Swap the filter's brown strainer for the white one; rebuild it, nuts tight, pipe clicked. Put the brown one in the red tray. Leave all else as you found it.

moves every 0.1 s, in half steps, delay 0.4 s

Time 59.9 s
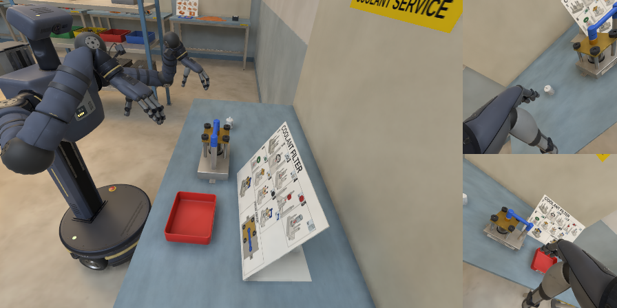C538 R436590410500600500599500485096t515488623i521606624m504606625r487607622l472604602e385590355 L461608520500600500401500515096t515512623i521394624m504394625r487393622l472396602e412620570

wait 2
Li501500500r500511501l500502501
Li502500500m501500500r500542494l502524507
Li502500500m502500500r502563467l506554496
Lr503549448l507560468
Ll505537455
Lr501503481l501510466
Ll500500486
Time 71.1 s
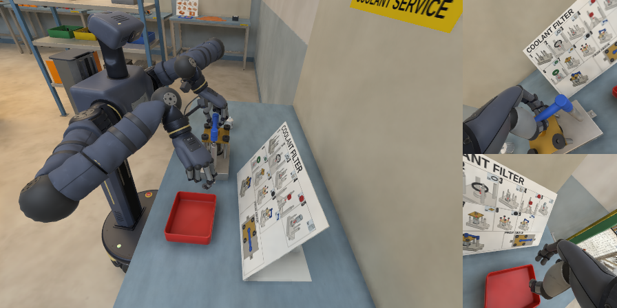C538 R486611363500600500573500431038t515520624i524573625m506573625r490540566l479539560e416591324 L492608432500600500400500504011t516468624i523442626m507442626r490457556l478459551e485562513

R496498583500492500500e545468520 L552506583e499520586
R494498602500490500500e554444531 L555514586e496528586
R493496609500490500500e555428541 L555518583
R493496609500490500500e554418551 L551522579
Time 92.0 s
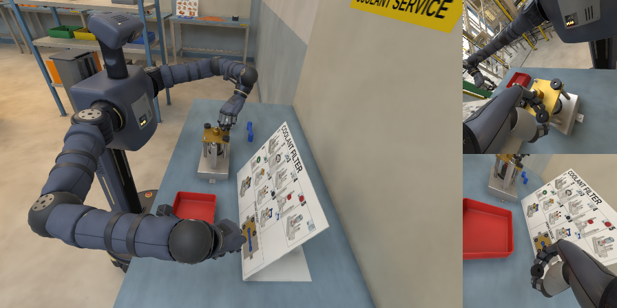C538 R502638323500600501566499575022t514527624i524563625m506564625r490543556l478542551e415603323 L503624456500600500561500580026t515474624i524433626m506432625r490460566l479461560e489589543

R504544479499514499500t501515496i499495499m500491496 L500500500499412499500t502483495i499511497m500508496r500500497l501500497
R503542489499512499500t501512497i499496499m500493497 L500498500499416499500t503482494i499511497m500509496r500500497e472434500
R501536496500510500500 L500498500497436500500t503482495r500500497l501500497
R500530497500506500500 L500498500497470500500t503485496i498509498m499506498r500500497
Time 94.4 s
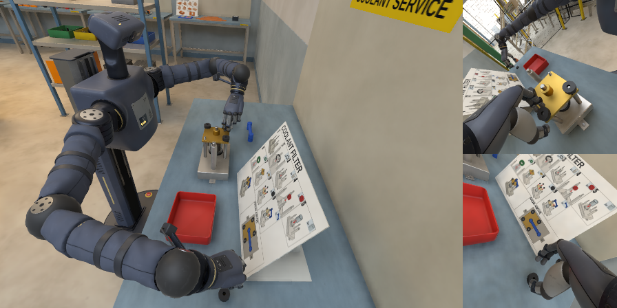C538 R502642314500600500583500556038t515520624i523573625m506573626r490540566l478539559e410604322 L507624456500600500534500594037t514479624i524425626m506428625r490460558l478460553e487593549

R460448585501498501500 L484500547501516499500i501507499r500500502e489500528
R460448585 L459500544i501504499r500500502e480496545
R462450583 L448500527i501500500r500500502l500500502
R463452582 L446502503i500498501m501498501
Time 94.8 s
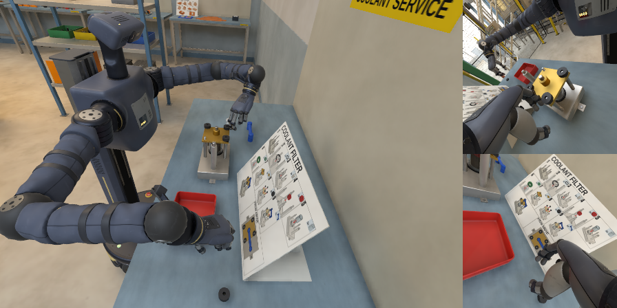C538 R495633329500600500583500556038t515520624i523573625m506573626r490540566l478539559e401602321 L514624460499600499554501584040t515480624i522423626m506427625r490460562l478461556e489595544

R466454576501498501500 L458504477m502494502r500500502
R469458568 L473504459m502492502
R476468552 L493504448m501491503
R484480535 L516504445m500491502
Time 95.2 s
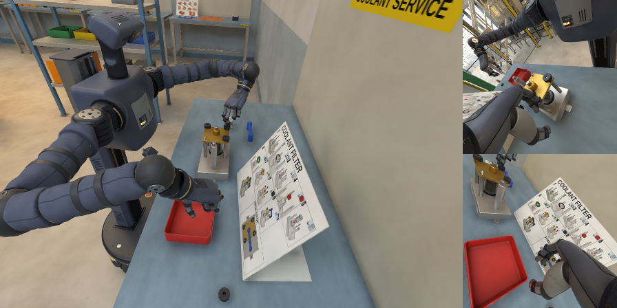C538 R487622348500600500582500557038t515520624i523573625m506573626r490540566l478539559e396600321 L506623468500600499557501582035t515480624i523429625m505432624r490460565l479461559e486595551

R494490517 L535504456m499495501
R499496507 L547502476m499500500e513494465
L548498500m499503499e506490480
L544498518m499504499
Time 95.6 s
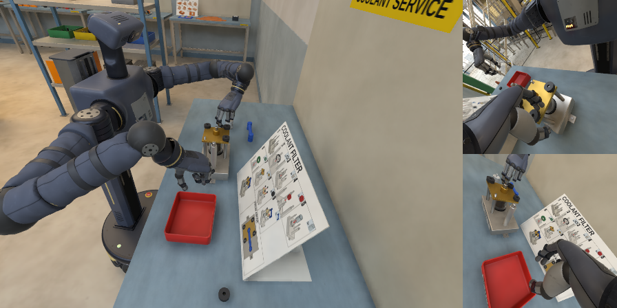C538 R480613362500600500582500557038t515520624i523573625m506573626r490540566l478539559e395599321 L501623460500600500558500581039t515480624i523427626m508425626r490460566l479461559e487595549

L531500534i500505499
L513500549i500507499
L484500552i501507499
L458498548
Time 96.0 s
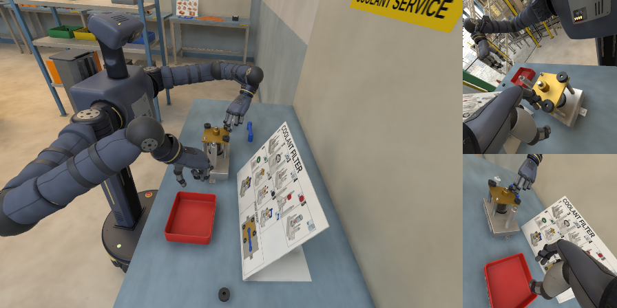C538 R480613363500600500582500557038t515520624i523573625m506573626r490540566l478539559e396599321 L511623456500600500558500582042t515480624i524422626m507425626r490460566l479461559e490594541

L448498527i501500500
L446504503i500498500
L456504479e499492501
L472504458m501493502
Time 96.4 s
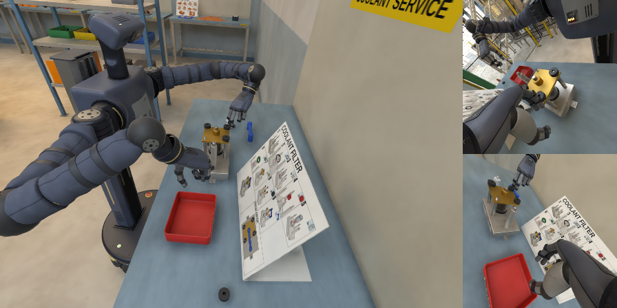C538 R480613363499600500582500557038t515520624i523573625m506573626r490540566l478539559e396599321 L512623466500600499557500582037t515480624i524429625m505427625r490460566l479461559e488594546

L493504448i500499500m501490503
L516504445m500489503
L538502456m499493502
R504502499 L547502476m499500500
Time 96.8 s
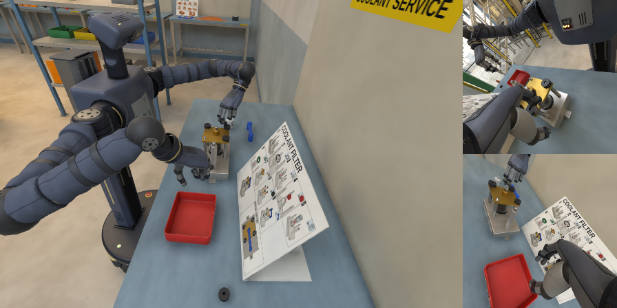C538 R480613364499600500582500558038t515520624i523573625m506573626r490540566l478539559e396599321 L502623466500600500558500582035t515480624i524428625m506434623r490460566l479461559e486594552

L547498499m499503499
L544498518m500504499
L533500535i499506500e496496513
L513500549i499508500
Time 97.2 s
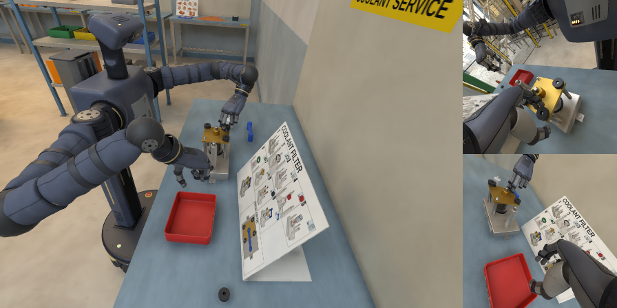C538 R480613363499600500582500557038t515520624i523573625m506573626r490540566l478539559e396599321 L506623456499600500558500581041t515480624i524426625m507422626r490460566l479461559e489594544

L484498552i500507500m500501500
L458500545
L449500525i501500500
L445504504i500498500
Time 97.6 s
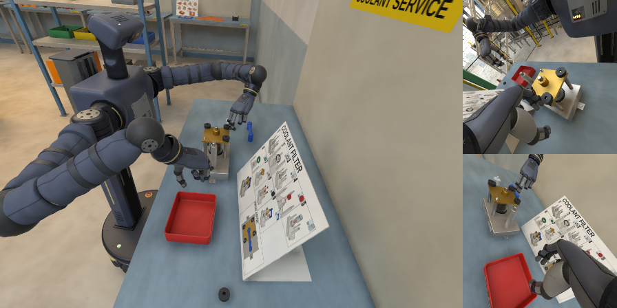C538 R480613363499600500582500557038t515520624i523573625m506573626r490540566l478539559e396599321 L514623460500600500557500582041t515480624i523424626m507426625r490460566l479461559e490594541

L455504480i500497500m501495501e499494501
L470504459m500492502
L493504448m500491503
L516502445m499491503
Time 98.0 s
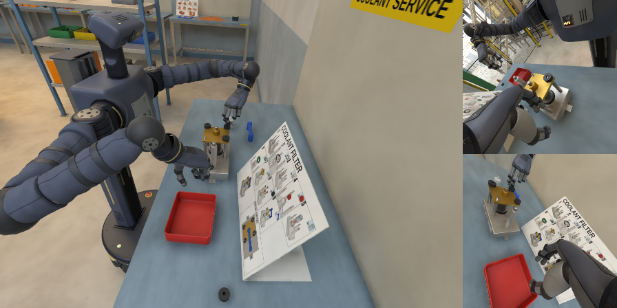C538 R480613364499600500582500558038t515520624i523573625m506573626r490540566l478539559e396599321 L506623468500600499557500582035t515480624i524429625m506432624r490460566l479461559e486595551

L538502456m499495501
L547502476m499500500
L545500500m500503499
L544498518m500504499e503494492
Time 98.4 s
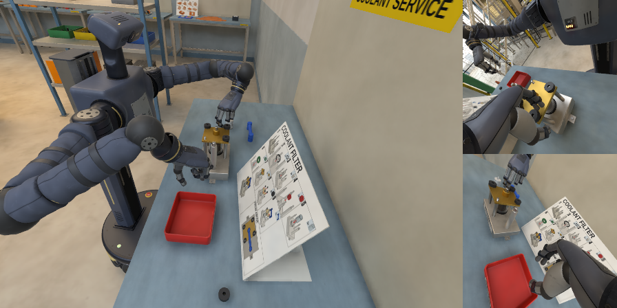C538 R480612364500600500582500558038t515520624i523573625m506573626r490540566l478539559e396599321 L501623461500600500558500581040t515480624i523427626m507424626r490460566l479461559e487594549

L533500535i500505499
L511500548i500508499
L484500552i501508499
L458500548
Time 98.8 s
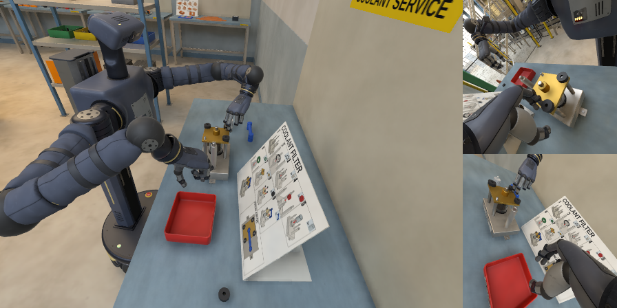C538 R480613363500600500582500557038t515520624i523573625m506573626r490540566l478539559e396599321 L511623456500600500558500582042t515480624i524422626m506425626r490460566l479461559e491594540

L448498527i501500500
L443502503i500498500e486496528
L456504479m501495501
L470504459i500498500m501492502
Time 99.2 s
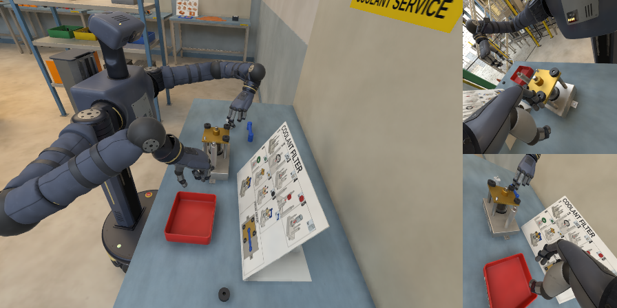C538 R480613363499600500582500557038t515520624i523573625m506573626r490540566l478539559e396599321 L512623466500600500557500582037t515480624i524429625m506427625r490460566l479461559e489594546

L491506446m501490503
L513506442m500490503
L523506455m499494502
Lm499500500
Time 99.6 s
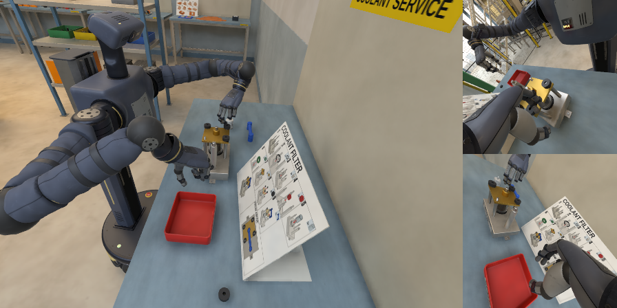C538 R480612364500600500582500558038t515520624i523573625m506573626r490540566l478539559e396599321 L501622465500600500558500582035t515480624i524428625m507433623r490460566l479461559e486594551

Lm499503499
Lm499504499
hold
hold
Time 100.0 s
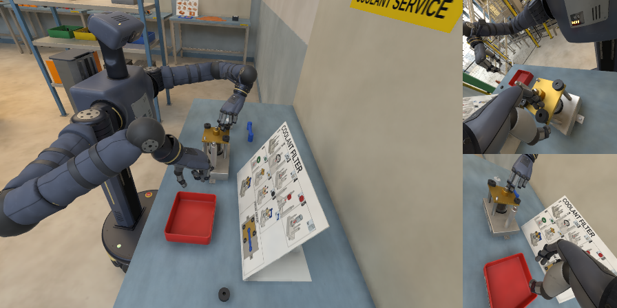C538 R480613363499600500582500557038t515520624i523573625m506573626r490540566l478539559e396599321 L504623456500600500558500582040t515480624i524427625m507422626r490460566l479461559e489594544

R501502499
R501500499 L501500499
R500500500
hold
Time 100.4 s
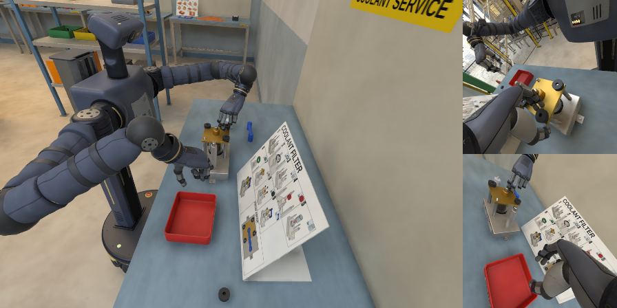C538 R480613363500600500582500557038t515520624i523573625m506573626r490540566l478539559e396599321 L503623456500600500558500582039t515480624i524427625m506426625r490460566l479461559e489594544

hold
hold
L521496499
L544496499
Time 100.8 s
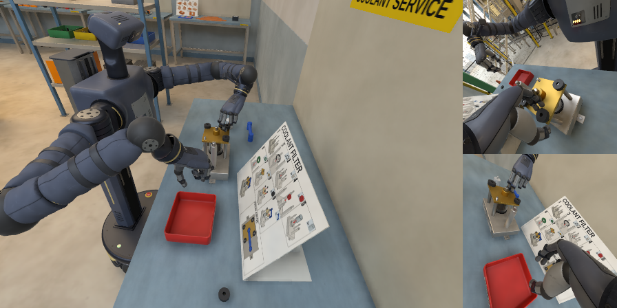C538 R480613363499600500582500557038t515520624i523573625m506573626r490540566l478539559e396599321 L504623456500600500558500582039t515480624i524427625m506426625r490460566l479461559e490594543

L551498508
L544500524e499496501
L524500541i499505500e492496523
L500498551i499505500e487498535
Re499500501 L473500550i500504500
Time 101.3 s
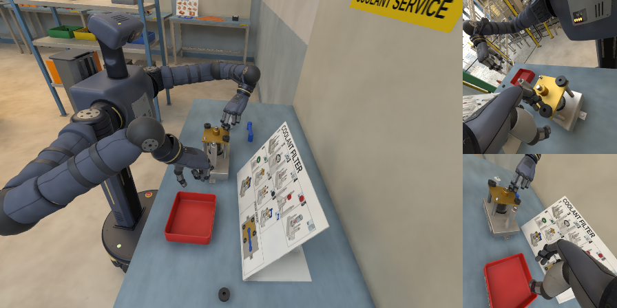C538 R480613363500600500582500557038t515520624i523573625m506573626r490540566l478539559e396599321 L508623456500600500558500582040t515480624i525424625m506426625r490460566l479461559e490594541

L453500538
L448498516i501499500
L449504494m501497501
L462504470i500498500m502493502
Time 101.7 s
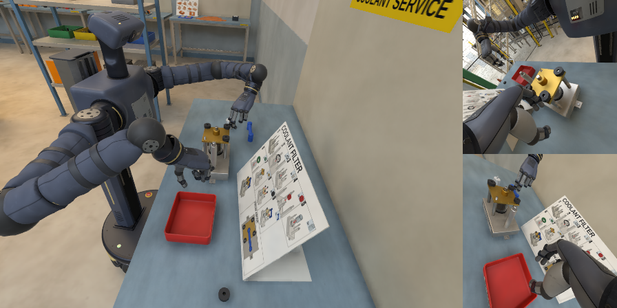C538 R480613363499600500582500557038t515520624i523573625m506573626r490540566l478539559e396599321 L513623464500600500557500582038t515480624i523428625m506426625r490460566l479461559e488594547

L479504453m501490502
L501504442m501487503
L525504443m500486504
L545506458m499493502
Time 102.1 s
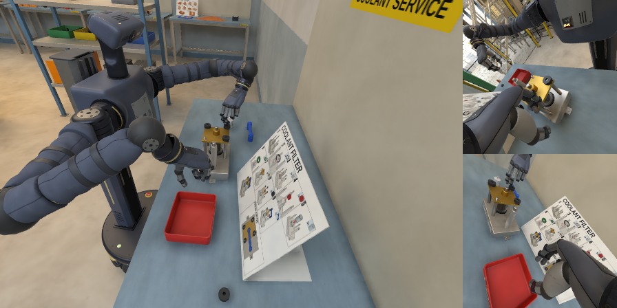C538 R480613363499600500582500558038t515520624i523573625m506573626r490540566l478539559e396598321 L504622467500600499557500582034t515480624i524428625m506434623r490460566l479461559e486594552

L548504483m499501500e510494470
L545498511m499505499
L540496528
L523500540i500504500
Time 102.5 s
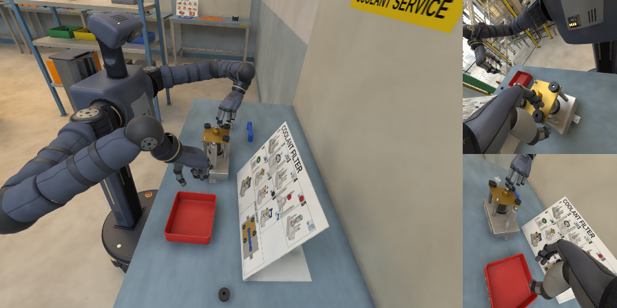C538 R480613363500600500582500557038t515520624i523573625m506573626r490540566l478539559e396598321 L503622458500600500558500582040t515480624i524427625m508423626r490460566l479461559e489594545

L503500548i501506500
L473500550i501506500
L452500540
L446500517i500500499e483500537
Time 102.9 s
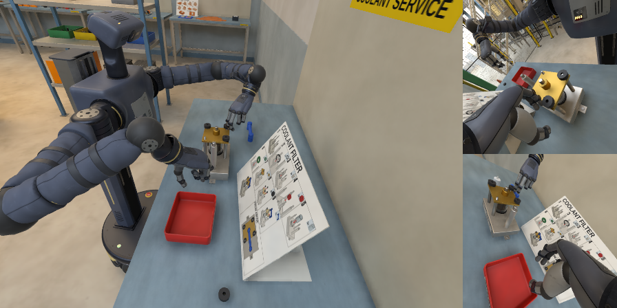C538 R480613363500600500582500557038t515520624i523573625m506573626r490540566l478539559e395598321 L514622459500600500558500582041t515480624i523423626m507426626r490460566l479461559e490594542

L448504496i500498500e492498517
L462504470m501494502e501496496
L480504452m500492502e514494469
L503504443m500493502e520492455
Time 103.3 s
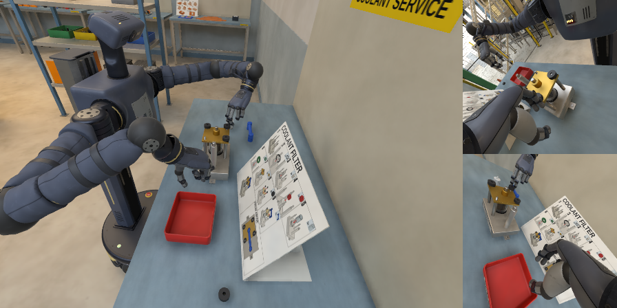C538 R480613363499600500582500558038t515520624i523573625m506573626r490540566l478539559e396598321 L510622467500600499557500582036t515480624i524429626m506429625r490460566l479461559e487595550

L520504449t500495500i500505500m499500500
L516504470m499501499
Lt500495500i500506500m499501499
Lt500496500i500506500
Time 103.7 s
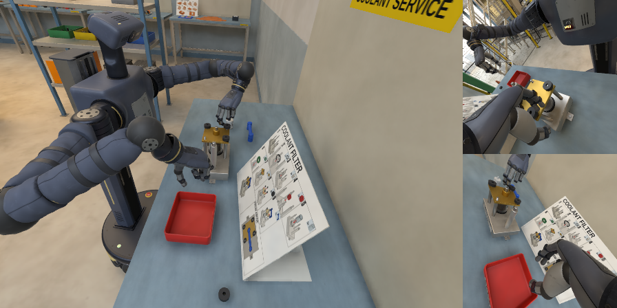C538 R480613363500600500582500558038t515520624i523573625m506573626r490540566l478539559e396599321 L501622463500600500558500581038t515480624i524427626m508426625r490460566l479461559e487594550

Lt500496500i500501500
L501500499t500496500
Lt500499499i499504499m500501500
Lt500495499i499507499m500503500r500499498l500500499
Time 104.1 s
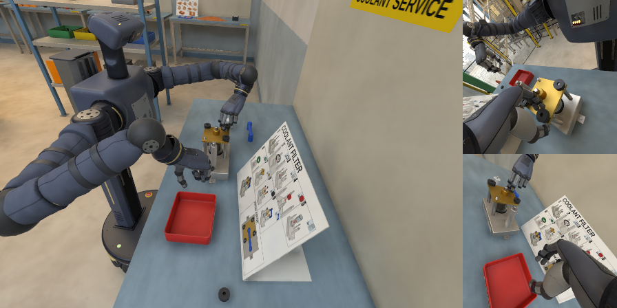C538 R480613363499600500582500557038t515520624i523573625m506573626r490540566l478539559e396599321 L504623456500600500558500582032t515475624i524432626m506425625r490460566l479461559e489593543

Lt500494498i499508498m500503499r500500497l501500497
hold
Lt501493498m500502499r500500497l501500497
Lr500500497
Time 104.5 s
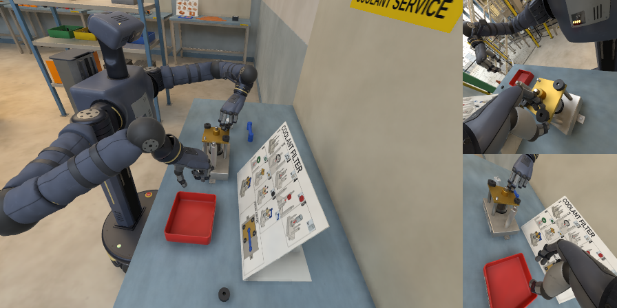C538 R480613363499600500582500557038t515520624i523573625m506573626r490540566l478539559e396599321 L504623456500600500558500582029t516473624i524432626m506425625r490460566l479461559e489593543

L500500500500492500500i499507498l500500498
L500500500500454500500t501493498r499500497l500500498
L500500500500414500500t501492498m500501500l500500498
L501498501500400500500r500499497l500499498e465464564
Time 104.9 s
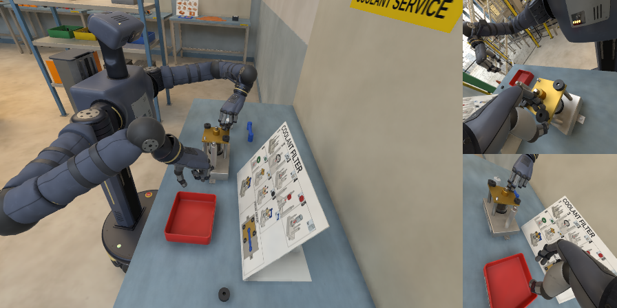C538 R480613363499600500582500557038t515520624i523573625m506573626r490540566l478539559e396599321 L504623456500600500558500582026t515472624i524434626m506429624r491460563l479461556e489593543

L500498500499404499500t501490498i498508498m500502500l500499498e465442547
L501498499499408499500t501489498i498510498m500502500r500499498
L501498499500410500500t501487497m500502500l500499499
L501500499499410501500t501485496i498511497m500502499r499499499
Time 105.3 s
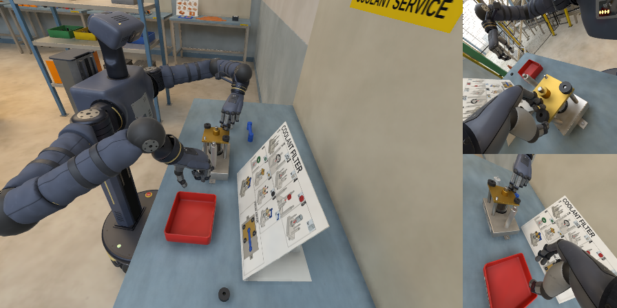C538 R480613363499600500582500557038t515520624i523573625m506573626r490540566l478539559e396599321 L504623456500600501528499596025t515472624i525434625m506430624r490460560l479461554e486592550

L501500499499410501500t502484496l500499499e494444475
L501500499500410500500t502483495i498512496m500503499r500499499
L504492499501434499500i498512497r500499499
L504484499501470499500r500498499
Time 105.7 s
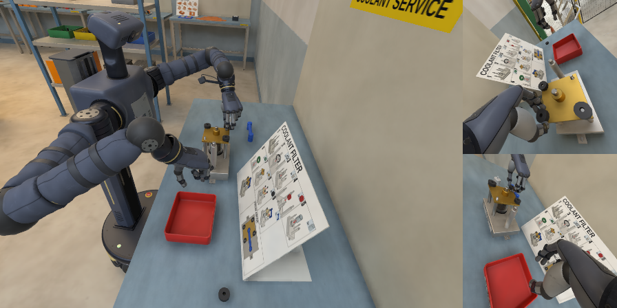C538 R480613363500600500582500557038t515520624i523573625m506573626r490540566l478539559e396598321 L503623456500600501459500591024t515472624i524435626m506432624r490459557l479459552e480580557

L503480500
L503480500
L500488500
Lt505484495
